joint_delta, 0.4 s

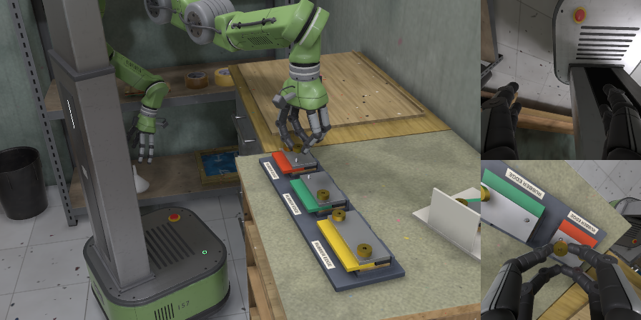R joints 83 7 65 34 131 134 -58, 145 -687 943, 0 1 -100, -28 96 1, 17, tips 18 -17 146, 18 17 146, -18 6 143, -18 -7 143. L joints -6 -20 -11 78 158 85 -110, 59 189 552, -42 0 -91, 0 -100 0, 126, tips 18 74 147, 18 -74 147, -18 -74 147, -18 74 147. Torso joints 749. Base. Camera -451 -1445 1465, 43 75 -50, 85 -53 -5

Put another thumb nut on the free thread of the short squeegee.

R506494475517521469515485t500510496i500486495m500497499r500504499 B500500500
